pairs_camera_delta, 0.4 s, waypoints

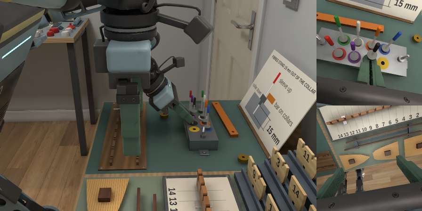R -33 23 446, 0 90 44, 2 44 -90, 110. L 84 33 871, 68 64 35, 4 44 -90, 3. Base. Camera 1303, 0 -90 -44

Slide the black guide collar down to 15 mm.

L: position x=+0 y=+0 z=+0 grip=+23 | base forward=+0 left=+0 turn_left=+0.0
